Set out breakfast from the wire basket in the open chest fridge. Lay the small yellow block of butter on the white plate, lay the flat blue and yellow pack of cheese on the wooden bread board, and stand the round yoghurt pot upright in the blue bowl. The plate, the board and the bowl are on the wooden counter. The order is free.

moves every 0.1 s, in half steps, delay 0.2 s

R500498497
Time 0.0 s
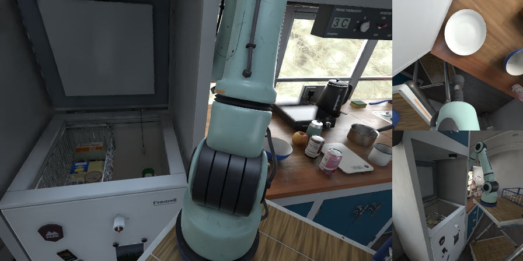C532 R538600417500600500554500584040e528473364

hold
Re489500503
Re480500506
R510498496501502499500
R534500494503508497500
R556500490503514497500
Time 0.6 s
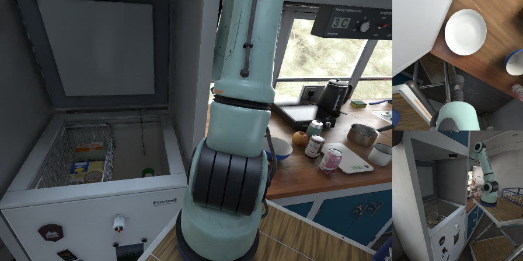C532 R538600417500600500554500584040e526473364

R577500485504522493500
R597494479505528489500
R607482472505534483500
R602462465507538479500
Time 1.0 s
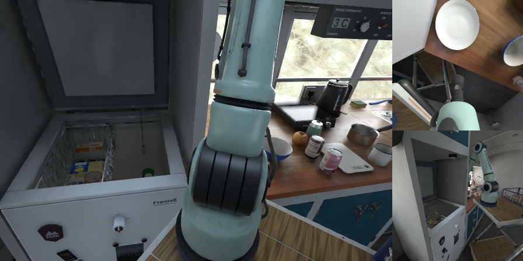C532 R552600415505600502565495576040e529473364

R581434458505538474500
R555408453504534473500
R524394451507524479500
R497390451508514486500
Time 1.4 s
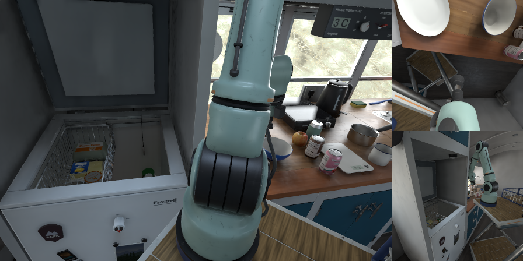C532 R572590407522598503581480555040e524468353

R479390450511504494500
R465394450513494501500
R449402446512484508500
R432416446510474518500e502514344
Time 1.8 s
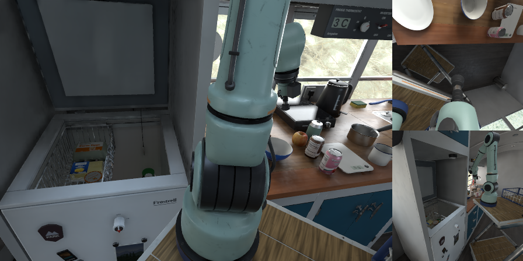C532 R571565396530595508583470546040e520463320

R417436445508462527500
R403454446504452531500
R394472449498444534500
R389482455492440534500
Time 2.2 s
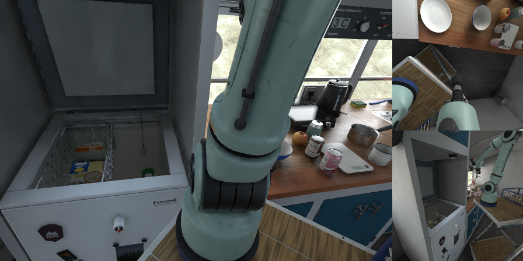C532 R554549384512597520575478563040e524468287

R386486457491440530500
R386486457491442524500
R387482453492446520500
R387482450493452516500e541514492
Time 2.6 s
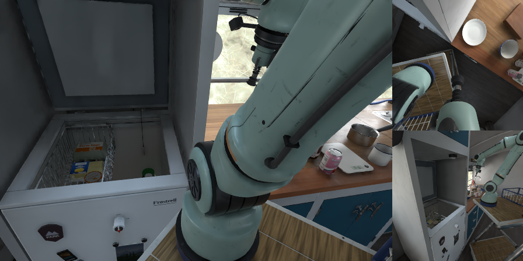C532 R530545374482597514543495590040e538474276

R386484452495458511500
R386490455496460510500
R383502460497462509500
R383516469499464507500
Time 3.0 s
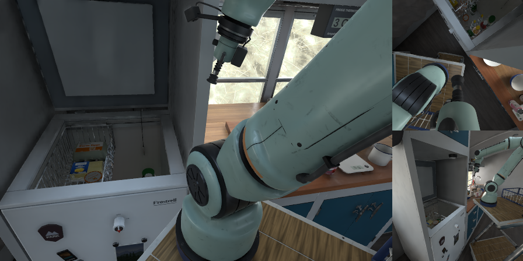C532 R505542364470595502510501599040e546477276

R383530477497468509500
R386544486497470509500
R392558494496474507500
R400570501497478506500
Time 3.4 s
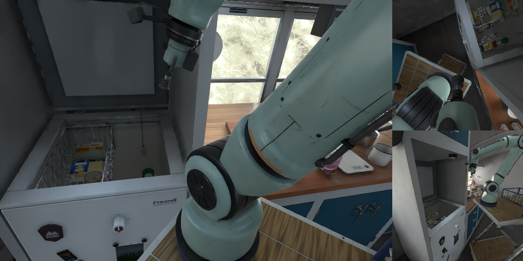C532 R479547358466594492484503599040e544470290

R408582504497482506500
R414590506499484504500
R420592512501488501500
R421594513506492500500
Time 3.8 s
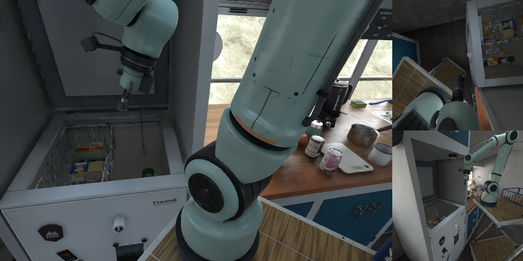C532 R458563358465592484469504595040e524463313

R421594516507496498500
R420590520507500496500
R419586527508502491500
R415580535511506488500
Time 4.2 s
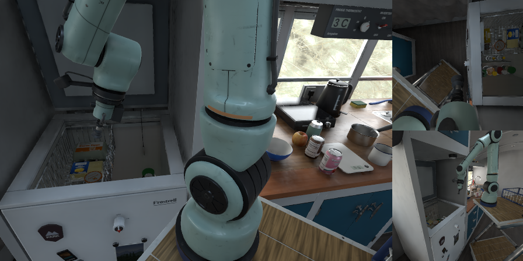C532 R440584362468594486464502593040e496466332

R411570545511510483500
R411554553512512478500
R418536560511512477500
R429524560508512477500
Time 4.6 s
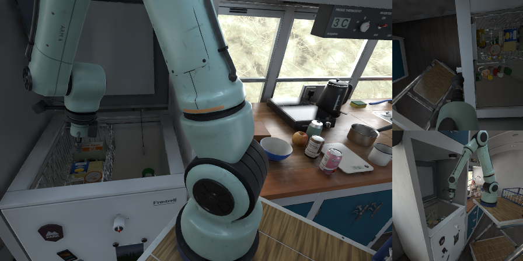C532 R421600371479598494469499595040e470477339

R443514554505512480500
R456506543502510483500
R470504532503506489500
R482502522501504493500
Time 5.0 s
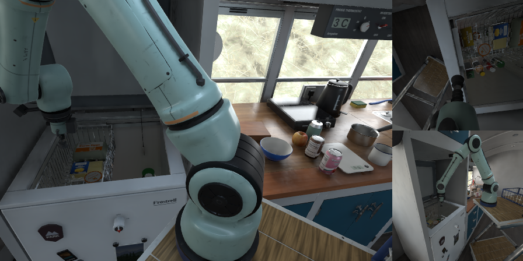C532 R406604383495600499477499597040e454487340

hold
hold
R501498499
hold
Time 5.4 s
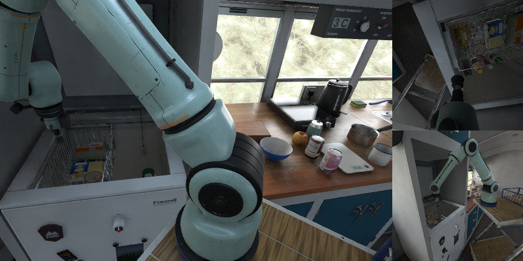C532 R403605387500600500480500598040e451490341

hold
hold
R503496497
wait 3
R502518504504514498500
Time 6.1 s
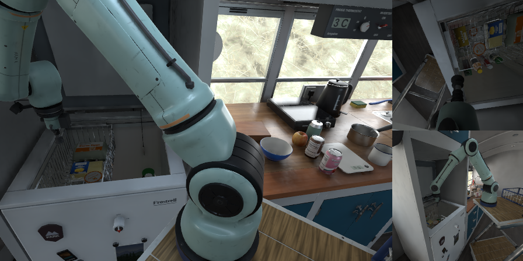C532 R403605387500600500480500598040e451490341

R499540513507528498500
R498558520508540497500
R501572528508552497500
R501582537508562500500
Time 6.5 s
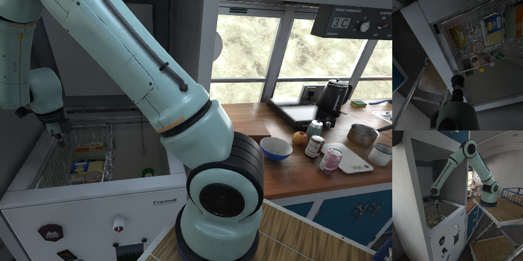C532 R402613390502600504499496600040e444496340

R504588548507568501500
R506590558502568504500
R509590563497568506500
R511584563496562507500
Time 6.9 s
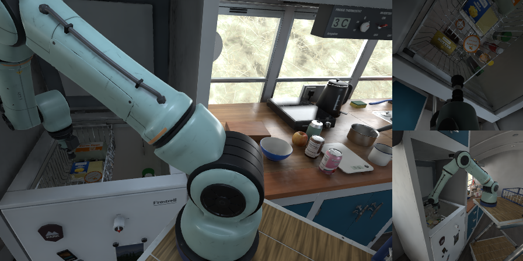C532 R403633401504600506548493588040e432513345

R511578558496552507500
R508568546496538507500
R506556534497526506500
R506544520499514504500
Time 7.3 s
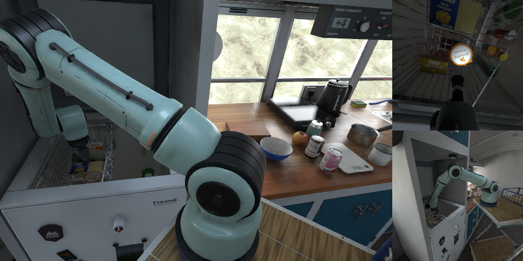C532 R404651414501600501579498562040e429530359

R504532510499506501500
R502514504
hold
R501498499
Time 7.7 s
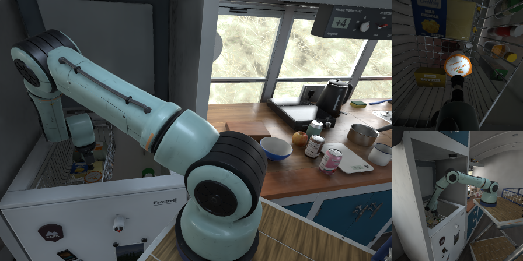C532 R405659417500600500583500556040e428537363

hold
R501500499500500500460
R501514499
R500530500
R500538500
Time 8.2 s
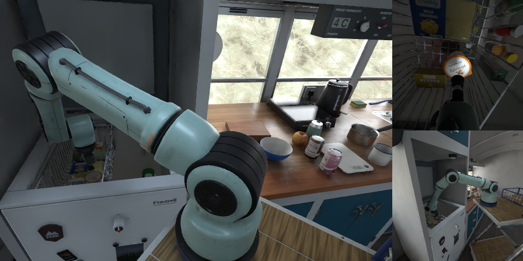C532 R405661417500600500583500556040e428538364

R500536500
R501528499
R500520500e494522497
R501514499
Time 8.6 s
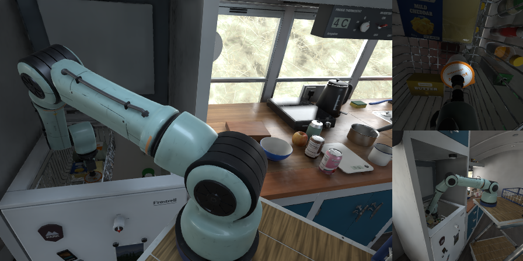C532 R405669417500600500583500556000e427545365

R501508499
R501506499
R501504499
R501494499501498501500
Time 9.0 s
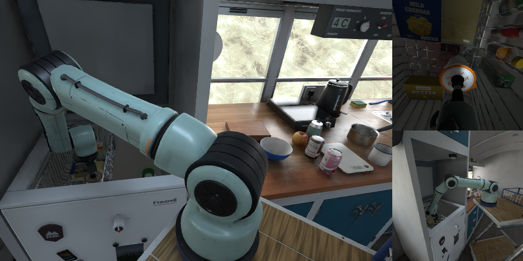C532 R405670417500600500583500556000e426547365

R501480496
R501462493503496500500
R501452490503492500500
R501442484504490501500
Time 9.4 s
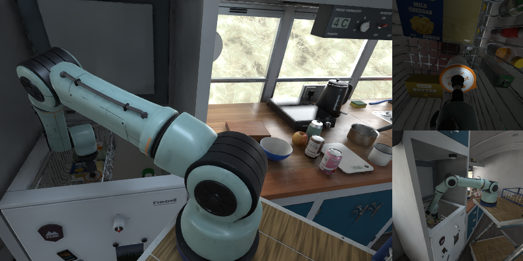C532 R405667417500600501582500558000e427543364

R502432477506488503500
R505424466507486504500
R509418459507484504500
R509418453509482505500
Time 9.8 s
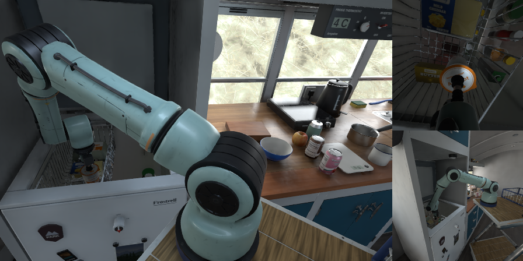C532 R405653412497600505576499565000e429529357

R513422452509482505500
R514430453506484506500
R515438459503486506500
R516448463500488506500
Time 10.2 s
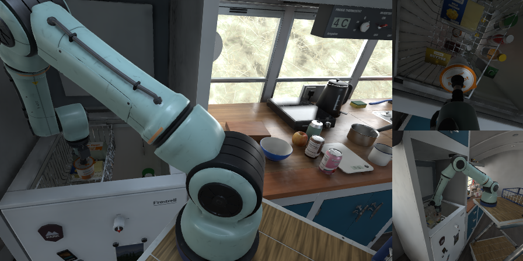C532 R408636401491599511567498575000e435510348

R515456467500488506500
R512466473500490506500
R509474479500494503500
R507484487
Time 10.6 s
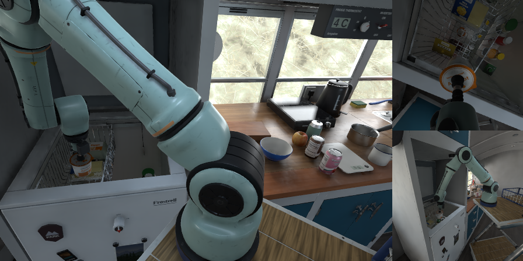C532 R411626394486598510560500580000e442499344

R503494497500498500500
hold
hold
R511484480497494503500
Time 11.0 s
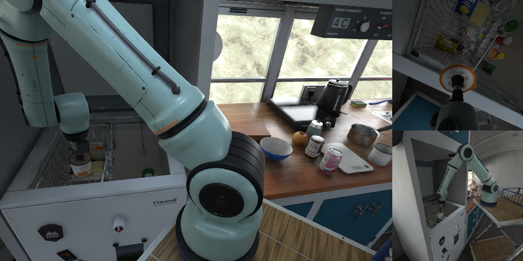C532 R412625393486598510558500581000e444498344

R523470458497486506500
R535456443496480507500
R544446431493474510500
R553432424490470513500
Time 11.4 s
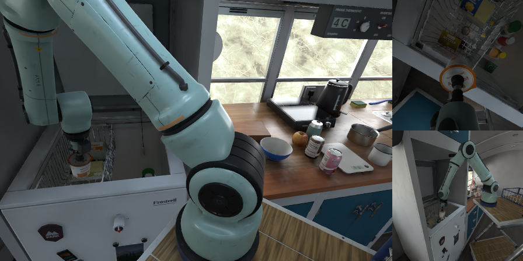C532 R416619385481598506550504586000e452490343

R563420422488466510500
R571410432486466512500
R575404444486472512500e629438471
R577398457488478510500
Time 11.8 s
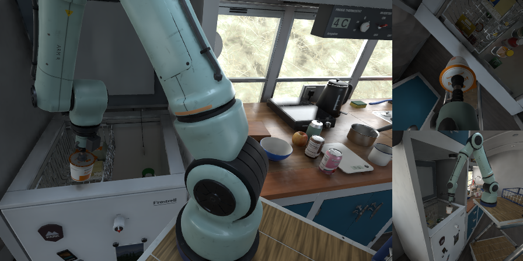C532 R430602369472596493527515595000e477474343

R577396463489482509500
R578394470492488506500
R579394475496494504500
R580394480
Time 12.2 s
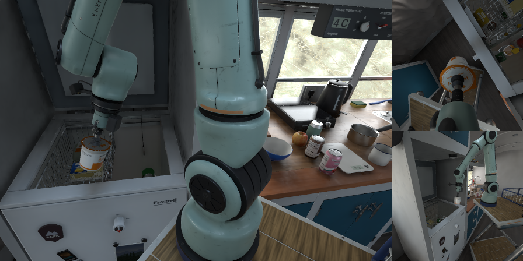C532 R447580360467593482513523596000e506463327

R584396484500504500500
R589402488503510494500
R597408491505514491500
R606420496507520490500
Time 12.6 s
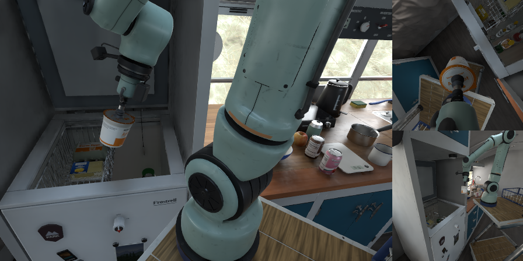C532 R466557357467593483515523596000e533465303

R615434502505524489500
R622450511504528487500e528540413
R625464522505532486500
R627480530504534484500
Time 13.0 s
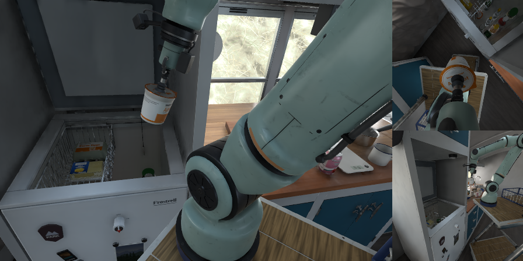C532 R491543358472596493533517593000e547475280

R628494537502536483500
R627504544502538480500
R624512547501538479500
R624522549502538477500
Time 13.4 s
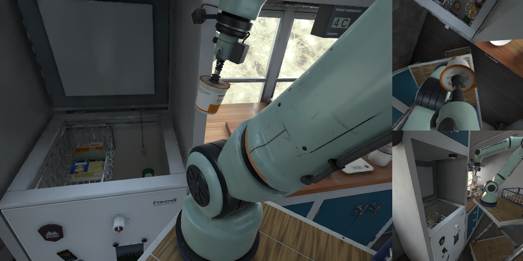C532 R519542365483599501558509581000e543476274

R623530551504538476500
R617538554502536474500
R612546557502532474500
R605556561501528476500
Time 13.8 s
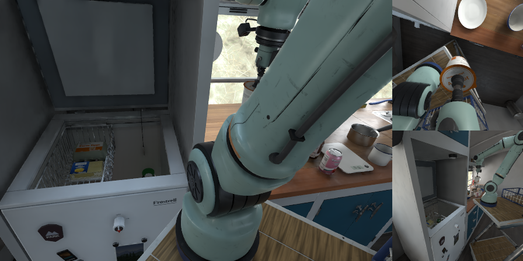C532 R545549377501600505579497562000e532469286

R601562563500524480500
R599566567500520483500
R596568567501516487500
R592570569504510493500
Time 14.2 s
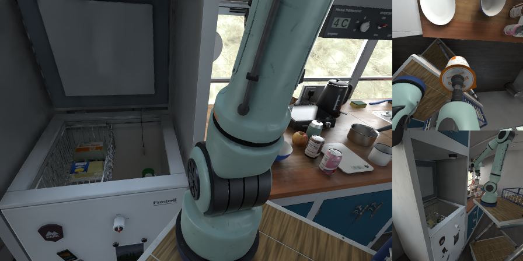C532 R567562391516599503587485547000e523463319

R591570570507506498500e500536674
R587574571507502504500e536548653
R581578574509500508500
R568580582506498511500
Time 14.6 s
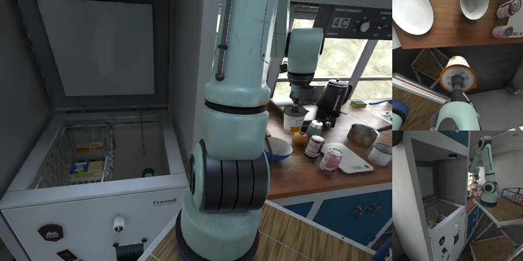C532 R586579406517598506589482542000e523470357

R557582588503496514500
R546586591500496511500
R538588591499496510500
R531590593497496509500
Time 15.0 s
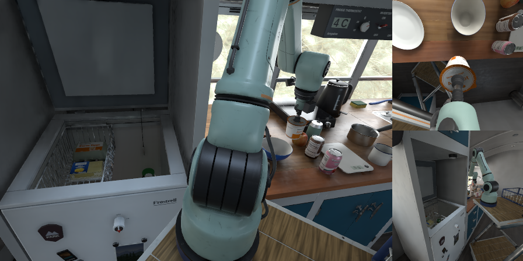C532 R599597426508599508589490544000e539485381

R525588590496496507500
R519584582494496506500
R514576569496498504500
R511564555496500502500
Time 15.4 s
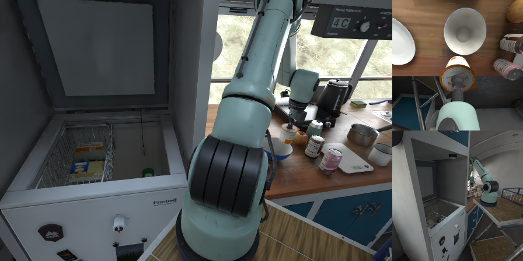C532 R604617445501600504588497547000e549506397

R508552541497500500500
R505540530
R503526520500498500500
R502512510
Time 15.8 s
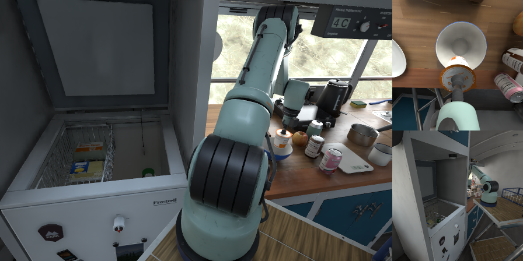C532 R606629455500600502588499547000e553520405

R501502501500500500500
hold
hold
hold
hold
